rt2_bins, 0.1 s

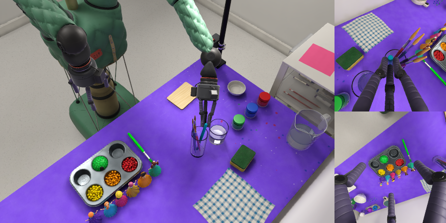R 552 -260 1090, 0 0 -100, 0 100 0, 102. L 825 13 933, 51 -59 -63, -35 -81 47, 13. Camera 1175 -476 1860, -43 37 -82, 68 73 -2

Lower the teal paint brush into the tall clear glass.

0 128 128 128 128 128 128 0 128 128 128 128 128 128 189
